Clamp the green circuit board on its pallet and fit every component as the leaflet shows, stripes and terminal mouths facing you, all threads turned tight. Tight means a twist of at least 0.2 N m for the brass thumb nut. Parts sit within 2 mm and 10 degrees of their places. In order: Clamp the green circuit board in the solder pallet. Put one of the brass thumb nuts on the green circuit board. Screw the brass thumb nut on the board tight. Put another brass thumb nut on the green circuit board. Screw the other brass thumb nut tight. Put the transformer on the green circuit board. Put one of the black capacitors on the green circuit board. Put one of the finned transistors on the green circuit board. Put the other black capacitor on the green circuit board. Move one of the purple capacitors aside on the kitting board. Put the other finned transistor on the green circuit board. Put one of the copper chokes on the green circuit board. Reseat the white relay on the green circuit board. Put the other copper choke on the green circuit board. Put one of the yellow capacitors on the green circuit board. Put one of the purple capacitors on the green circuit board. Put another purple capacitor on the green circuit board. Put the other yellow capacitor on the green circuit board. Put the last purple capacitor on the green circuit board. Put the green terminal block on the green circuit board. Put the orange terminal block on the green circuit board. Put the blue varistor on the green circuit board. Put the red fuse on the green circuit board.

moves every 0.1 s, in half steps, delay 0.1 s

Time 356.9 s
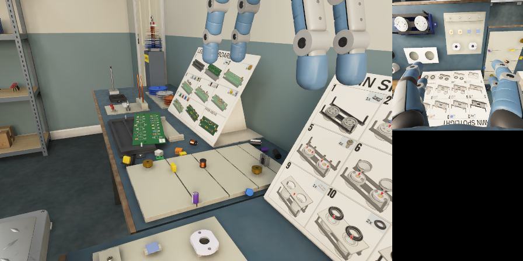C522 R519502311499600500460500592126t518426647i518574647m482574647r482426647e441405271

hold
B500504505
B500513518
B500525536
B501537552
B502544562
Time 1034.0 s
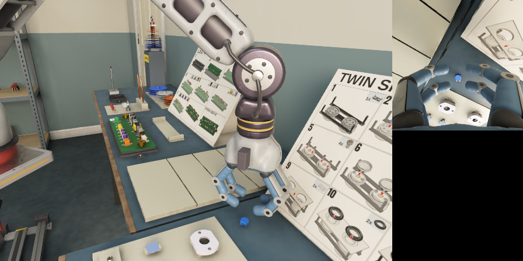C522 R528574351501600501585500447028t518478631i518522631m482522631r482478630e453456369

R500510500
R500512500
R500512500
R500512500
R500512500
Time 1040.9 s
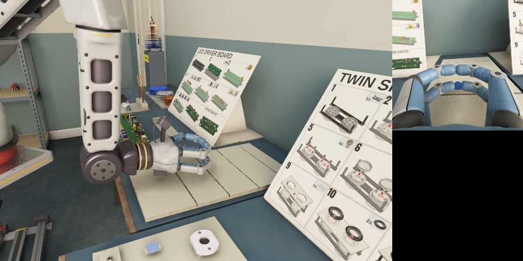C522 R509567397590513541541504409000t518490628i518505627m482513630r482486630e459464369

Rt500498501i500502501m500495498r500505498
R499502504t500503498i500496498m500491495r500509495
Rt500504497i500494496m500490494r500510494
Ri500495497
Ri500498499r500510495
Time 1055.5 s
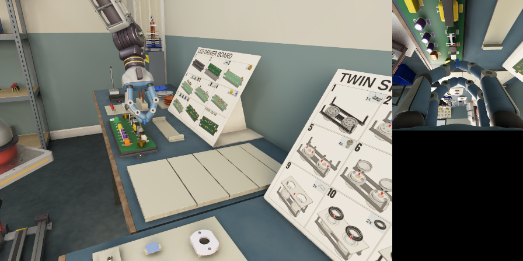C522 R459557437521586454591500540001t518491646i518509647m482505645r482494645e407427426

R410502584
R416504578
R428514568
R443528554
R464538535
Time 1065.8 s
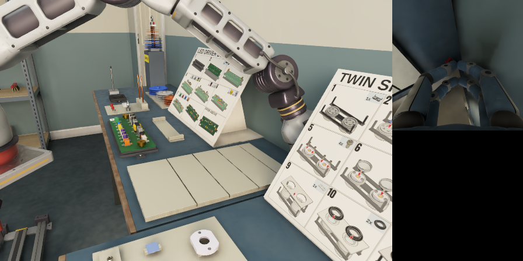C522 R579574385550585484586453521000t518494646i518506646m482508646r482495646e466472393

R500504500
R500500500t500501499
hold
hold
hold
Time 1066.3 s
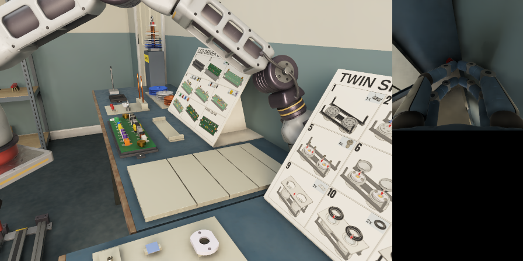C522 R579574385550585484586453521000t518493646i518506646m482508646r482495646e466472393

hold
Ri500497499
hold
R500502500
R500506500
R500508500
Rt500504498i500492496m500492497r500508496
R496506501t500509495i500484491m500484492r500516491
R493506504500500500500t500510494i500481489m500482490r500518489
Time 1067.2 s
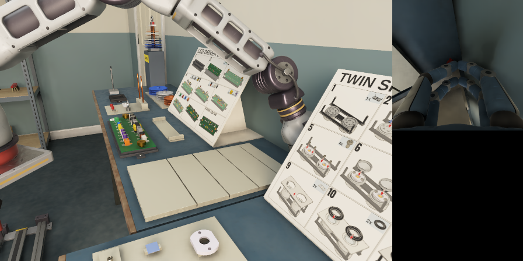C522 R578575385550585484586453521000t518495644i518506646m482507645r482496645e466472393

R490504509t500503498i500492496m500492496r500508496
R491504511t500498501i500498500m500499500r500502500
R490504509t500492503i500506502m500507502r500493502
R490506509t500494502i500502501m500503501r500496501
R490506509t500495502i500500501m500501501r500498501
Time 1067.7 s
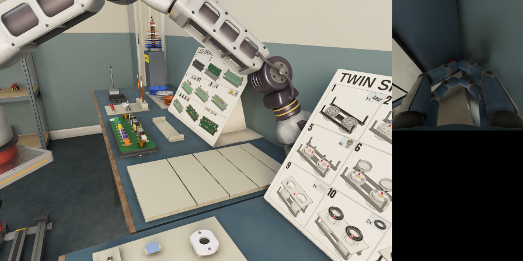C522 R576575388550585484586453520000t518494644i518510647m482511646r482492646e465470394

R490506509i500498500r500501500
R490506509t500496503i500497500m500498500r500502500
R490506509m500497500r500502500
R490506509t500496503m500497500r500502500
R490506509t501497503m500496500
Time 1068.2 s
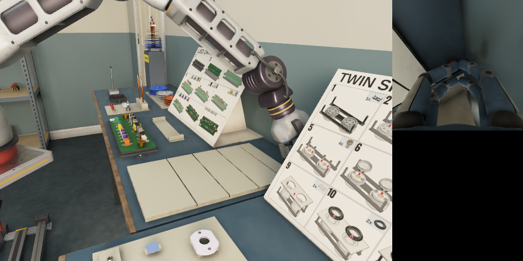C522 R574575390550585484586453520000t518496644i518509648m482509647r482493647e464468395

R491506511i500497499r500502500
R489506512t500494502i500498498m500499499r500501499
R488506510t500499499i500488494m500490495r500511495
R490506507t500505497i500480490m500482491r500518491
R490504509t500508496i500477488m500478488r500522488
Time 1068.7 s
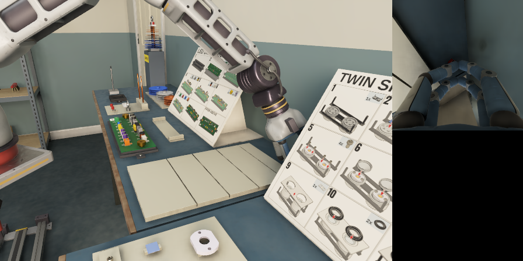C522 R571575392550585484586453520000t518496643i518507646m482506646r482495646e463466396

R490504509t500504498i500485492m500485492r500515492
R490504509t500496501i500495498m500496498r500504498
R490504509t500495502i500497499m500497499r500503499
R490506509m500497498r500503498
R490506509t500499500i500492496m500492496r500508496
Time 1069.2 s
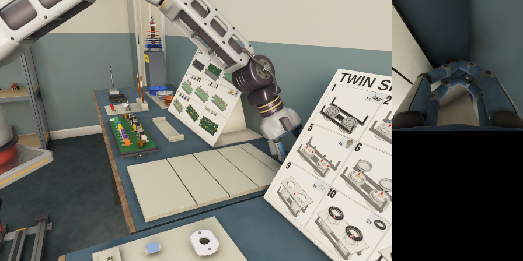C522 R568575394550585484586453520000t518495643i518507647m482507646r482494646e462465397

R492506509t501504498i500484491m500484491r500516491
Rt501507497i500480489m500481489r500519489
Rt500506497i500483490m500483490r500518490
Rt500498500i500493496m500493496r500507496
Rt500494502i500499499m500499499r500501499
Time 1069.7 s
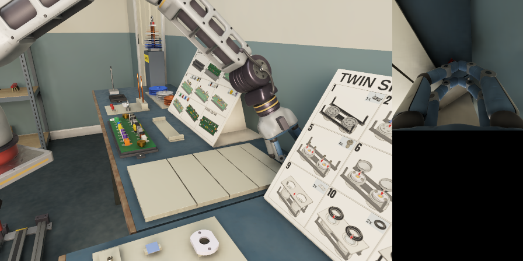C522 R567575396550585484586453520000t518496642i518506646m482506645r482495645e461464398

Rm500499499
Ri500497499m500497498r500503498
Rt500501500i500489495m500489495r500511495
Rt500506497i500482490m500482490r500518490
Rr500517490
Rt500501500i500491495m500490495r500510495
Rt500493503i500501501m500501500r500499500
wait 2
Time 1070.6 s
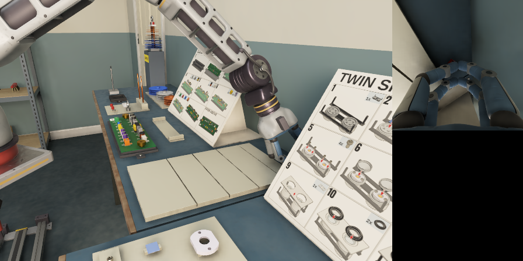C522 R567575396550585484586453520000t518494641i518508646m482508645r482494645e461464398

Rt501500500i500491495m500491495r500509495
Rt500505497i500483490m500483491r500517490
Rr500516491
Rt500501500i500491496m500491496r500509496
R502498499t500494503i500501501m500501501r500499501
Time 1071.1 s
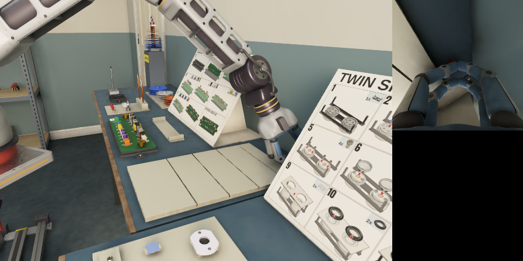C522 R567576396550585484586453521000t518495640i518505644m482506643r482495643e461464398

R502494499t500493503i500502501m500502501r500498501
R503490497t500494503i500502501
R505482495t500501500i500494497m500493497r500507497
R505468495t500509497i500485492m500484492r500516492
R501454498t500512496i500483491m500483491r500517491
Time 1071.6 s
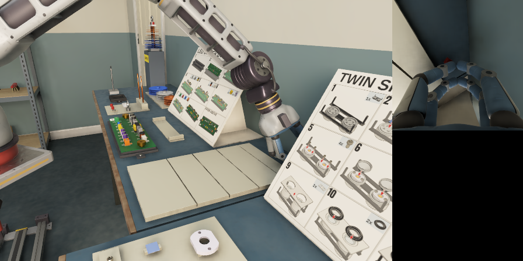C522 R568573395550585484586453521000t518491643i518504644m482507644r482494644e461463398

R491442496t500507498i500489495m500488494r500512494
R470434490t500499501i500499501m500499500r500502500
R451444483t500497501i500502502m500502501r500499501
R438472478
R438494478i500501500
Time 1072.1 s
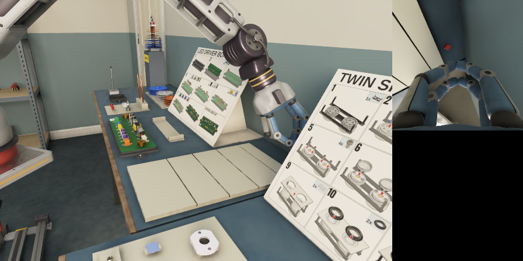C522 R559558391550585484586453521000t518490644i518505646m482508645r482494645e451450396

R445500480t500506498i500492496m500492496r500507496
R463502488t500512495i500484491m500485491r500515491
R484500494t500512495i500483491m500484491r500516491
Rt500505499i500492497m500494497r500506497
Rt500498501i500501500m500502501r500498501
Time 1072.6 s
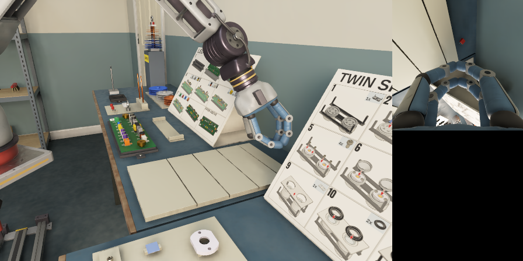C522 R551558388550585484586453521000t518492644i518504645m482507643r482495644e446445394

Ri500501500
Rm500501501
Rt500503499i500495498m500496499r500504498
Rt500509496i500487494m500487494r500513494
Rt500512494i500483491m500483491r500517491
Rt500505498i500491495m500491496r500509496
Rt500486505i500515506m500511504r500488504
Rt500453508i500544509m500544509r500455509
Rt500442505i500568504m500565505r500441507
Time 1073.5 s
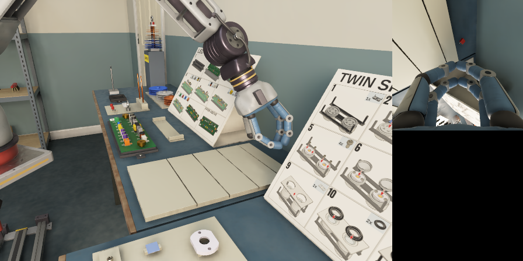C522 R551558389550585484586453521028t518475650i518519651m482520649r482481649e446445394

Rt500454498i500552499m500557498r500441498
Rt500474494i500533493m500533493
Rt500487495i500513495m500512495
Rt500494497i500508496m500503498r500493497
Rt500500499i500500499m500499499r500500499
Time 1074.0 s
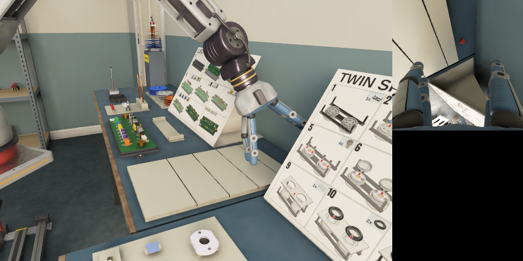C522 R551558389550585484586453521126t518424646i518574648m482574648r482424647e446445394

R487498504498498501500t500505500i500497498m500497498r500505499
R469494509496496501500t500508500i500495497m500496497r500509499
R464490512490482507500t500510500i500492497m500492497r500510499
R472494512482466516500t500510500i500494498m500495498r500509499
R487500514475456522500t500509500i500493499m500493499r500509500
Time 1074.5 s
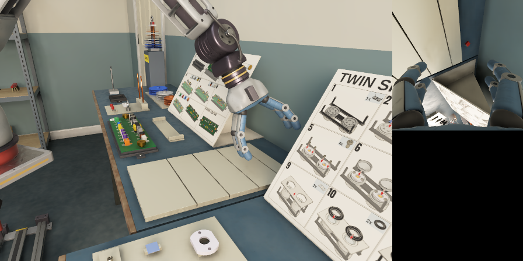C522 R545557391548586484584460535111t518436647i518563647m482564647r482436647e442441395

R501508516473450522500t500507500i500492500m500492500r500510500
R511512516475446522500t500506500i500490500m500489500r500511500
R518512513477446521500t500506500i500489500m500489500r500512500
R522512512481444520500t500506500i500489500m500489500r500512499
R524512510483444521500t500507500i500489496m500489496r500511494
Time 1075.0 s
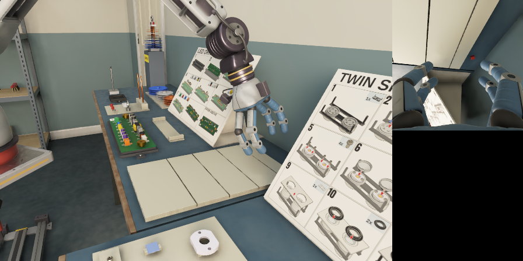C522 R547559395538591485562487578085t518447647i518549647m482549647r482453646e447446397

R523510508485442519500t500507500i500489491m500489492r500511489
R522512510487440518500t500508498i500489487m500489488r500510486
R520512511490440517500t500508495i500490488m500490488r500510490
R520514511492438515500t500509491i500490492m500490491r500510494
R517512510493438512500t500509488i500490496m500490495r500510498
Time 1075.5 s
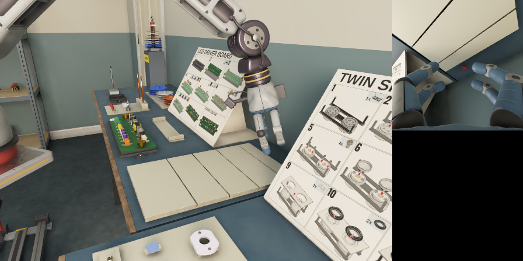C522 R552563398529595493513503599054t518461642i518531632m482531632r482471631e454453396

R517512510495436512500t500509489i500490499m500490499r500506500
R517512510499436511500t500509493i500495500m500495500r500505500
R517512510502434508500t500508497i500496500m500496500r500504500
R515512510504434505500t500506500r500503500
R515512510505434503500t500505500m500498500
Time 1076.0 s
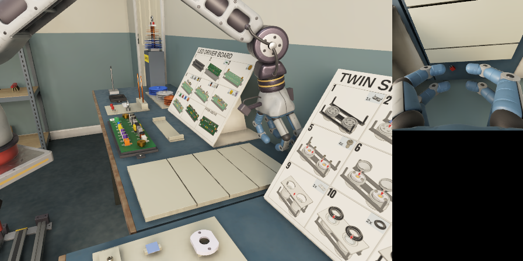C522 R556566401521598508455502589031t518474631i518521631m482522631r482479631e460461393

R519512509506438498500m500499500
R521514507505444496500t500504498i500496498m500496498r500504498
R531520506505460496500t500502500i500499500m500499500r500500499
R543528506t500501499i500498499m500497499r500502499
R545530504t500501501i500502501m500501501r500498501
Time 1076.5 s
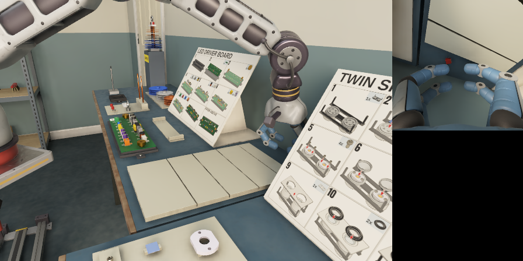C522 R564571403516597520423500564024t518479630i518519630m482519630r482481630e467473390

R537522504499500498500
R523512502m500502501
hold
hold
hold
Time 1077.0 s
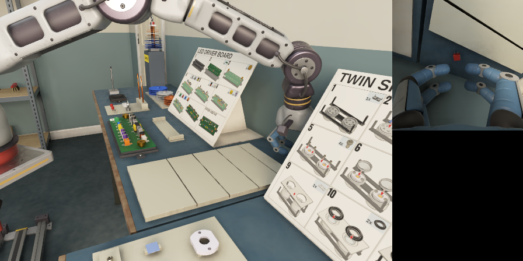C522 R569574404517597520423500564025t518480631i518521630m482520631r482480630e470480390

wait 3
R499502498500502500500
R501504496501506502500
R501506496501508502500
R501508496500508500500
R501510496500508500500
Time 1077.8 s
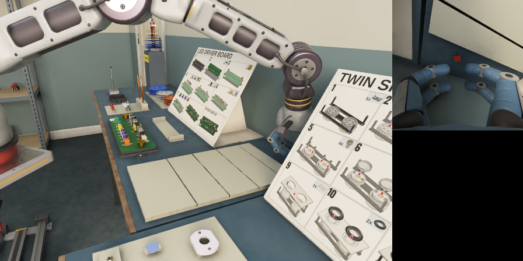C522 R569575403517597519426500567025t518480631i518521630m482520631r482480630e470480390

R499512496500506500500
R499512498
R500510500
R500512500
R500512500
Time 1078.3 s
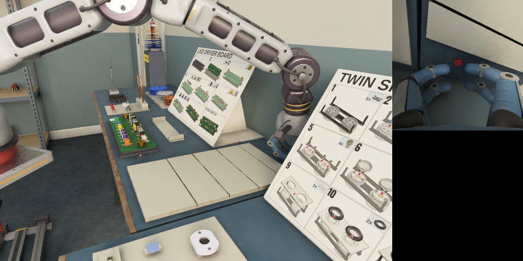C522 R569577403518597519428500570025t518480631i518521630m482520631r482480630e470481390

R500512500
R500510500
R500508500
R500506500
R500506500
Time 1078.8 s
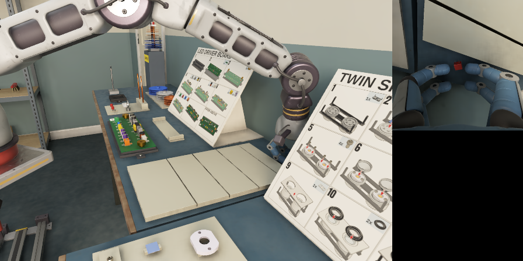C522 R569580403518597519428500570025t518480631i518521630m482520631r482480630e471483390

hold
R500500500
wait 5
Rt500501500m500499500r500501500
Rt500505500i500496500m500496500r500504500
Ri500495500m500495500r500505500
Rt500504500m500495500r500505500
Rt500503500i500495500m500495500r500505500
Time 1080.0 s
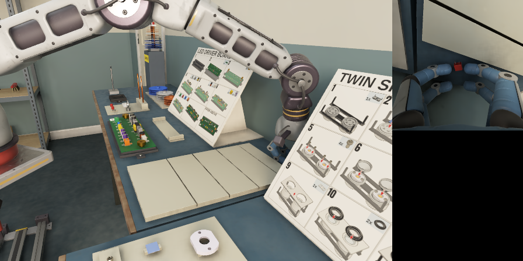C522 R569580403518597519428500570017t518484631i518517630m482517631r482483631e471483390

Ri500495500m500495500r500505500
Rt500503500i500495500m500495500r500505500
Rt500501500i500498500m500495500r500505500
Rt500498500i500501500m500495500r500505500
Rm500495500r500505500
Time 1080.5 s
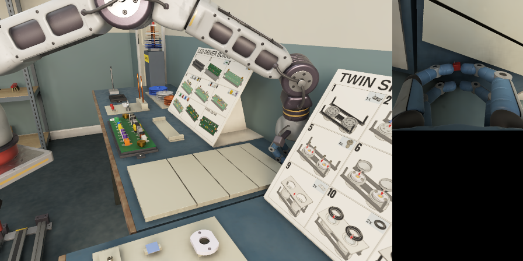C522 R569580403518597519428500570010t518487631i518513631m482510631r482490631e471483390

Rt500501500i500499500m500499500r500501500
Rt500505498i500494497m500496497r500503497
Rt500507497i500491496m500493495r500506495
Rt500504498i500493497m500495497r500505497
Rt500504498
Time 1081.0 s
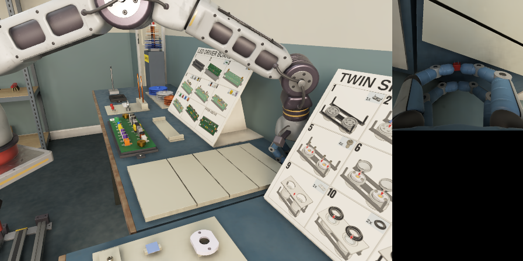C522 R569580403518597519428500570009t518487630i518512630m482506629r482494629e471483390

R500498500i500493497m500496498
Rr500505498
R500496500
R500494500m500495497
R500494500t500505498r500505497
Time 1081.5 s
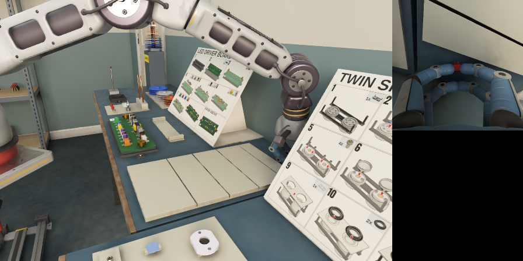C522 R569580403518597519428500570008t518487630i518512630m482506630r482494630e471482390

Ri500492496
Rm500494497r500506497
Rt500505497
hold
Rm500494496
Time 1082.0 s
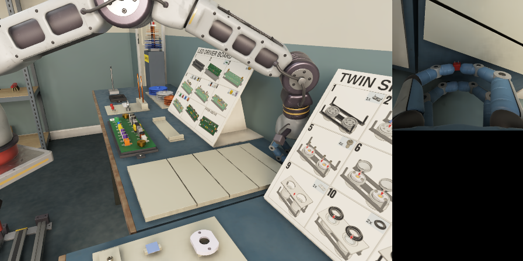C522 R569579403518597519428500570008t518488630i518512631m482506630r482494630e471482390

Ri500491495m500493496r500507496
R498486499
R493468498
R472462489500496500500t500506497i500490495
R446472478500492500500
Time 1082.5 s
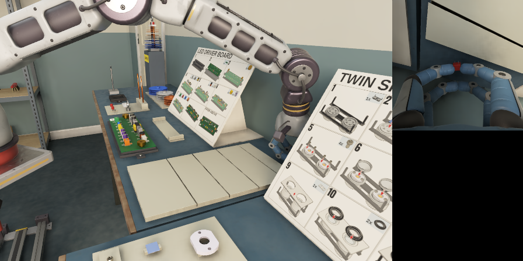C522 R568575402518597519428500570008t518488630i518512630m482506630r482494629e468477390

R429484470500488500500
R425494469501486502500r500508496
R432502472501488502500m500492495r500508495
R443508477500490500500i500489494m500491495
R458512483
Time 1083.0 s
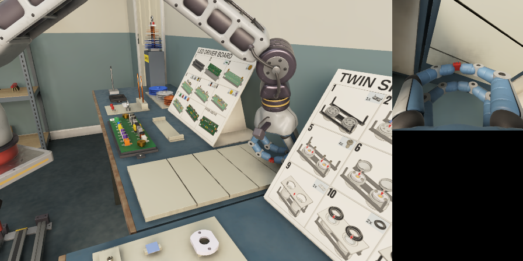C522 R552572395516597521422500563008t518488630i518512631m482506630r482494630e461463386

R469512486500496500500
R481508491
hold
R500502500499500502500
hold
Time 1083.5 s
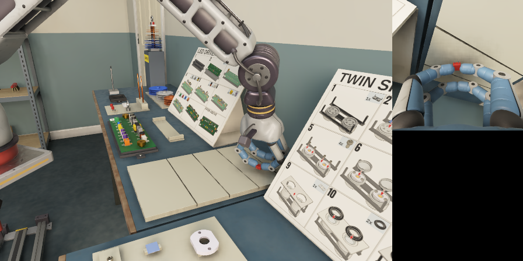C522 R544575392516596521420500560008t518488630i518512631m482506630r482494630e458459384

hold
hold
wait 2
R498506501
R498510501
R499512502
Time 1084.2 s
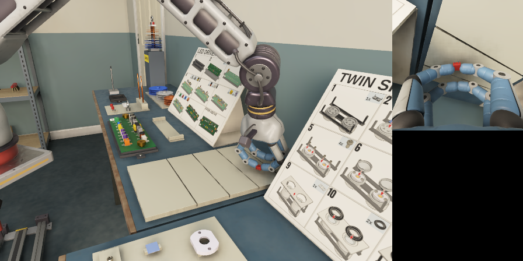C522 R544576392515597521420500560008t518488630i518512631m482506630r482494630e458460384

R501510502
R500508500
R499506498
R500504500
R500506500
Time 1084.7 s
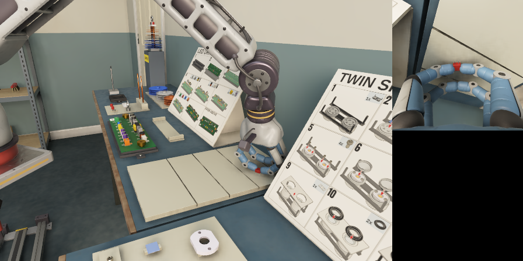C522 R544578392515597521420500560008t518488630i518512630m482506630r482494630e459461384

R500500500
hold
hold
hold
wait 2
Rt500504498i500493497m500495497r500505497
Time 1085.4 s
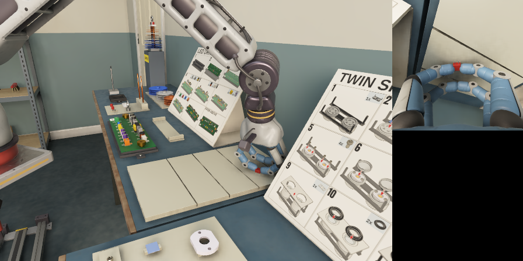C522 R544578392515597521420500560008t518488630i518512630m482506630r482494630e459460384

Rt500501500i500499500m500499500r500501500
Rt500499500i500501500m500501500r500499500
hold
Rt500499500i500501500m500501500r500499500
Rt500499500r500499500
Rt500496500i500504500m500504500r500496500
Rt500491501i500508500m500510500r500490500
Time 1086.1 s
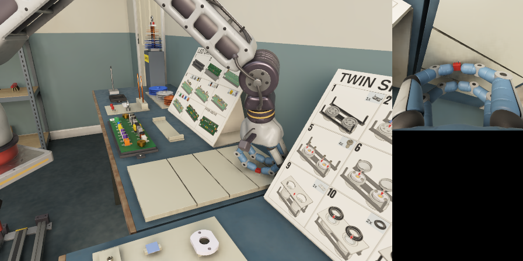C522 R544578392515597521420500560013t518485630i518514631m482508630r482491630e459460384

Rt500491501i500509500m500510500r500490500
Ri500508500
Rt500496500i500502500
Rt500498500i500499500
hold
Rt500502500i500499500
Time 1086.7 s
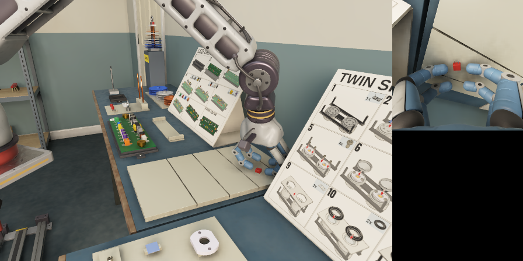C522 R544578392515597521420500560029t518476630i518521630m482518630r482482630e459460384

R500496500t500505500i500497500
R500482500t500505499i500497499m500497499r500503499
R500466500t500505498i500494497m500494497r500506497
R500456500t500504498i500494497m500493497r500507497
R500460500t500500501i500501501m500503501r500497501
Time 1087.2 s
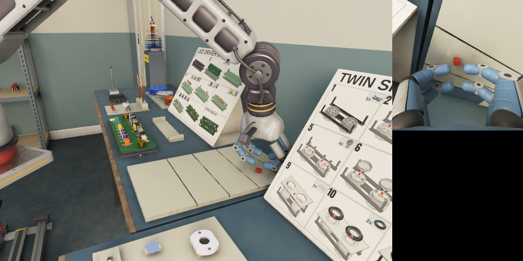C522 R544572392515597521420500560017t518483629i518516628m482513628r482486628e457457384

R500472500r500495503
R500486500
Ri500501501
hold
hold
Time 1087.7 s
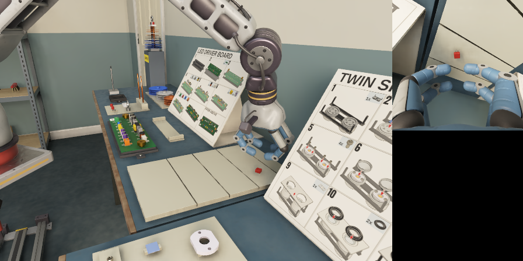C522 R544568392515597521420500560021t518481630i518519630m482518630r482482631e455456384

Rt500499501i500501501m500501501r500498501
Rt500492507i500510509m500510509r500489509
Rt500471517i500530517m500530517r500470517
Rt500456515i500545515m500545515r500455514
Rt500460507i500540507m500540507r500461506
Rt500476500i500523500r500477500
Rt500488498i500513498m500513498r500487498
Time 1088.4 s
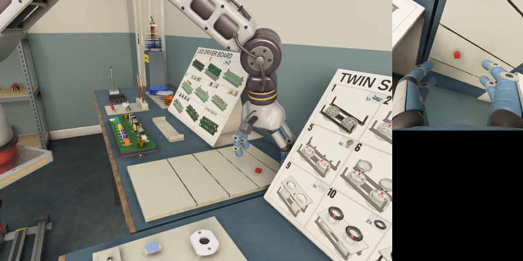C522 R544568392515597521420500560114t518435648i518565648m482565648r482435648e456456384

Rt500494499
hold
Rt500498500
R498500501502506499500t500507500i500497500m500497500r500503500
R496500499503520503500t500511500i500493500m500494500r500507500
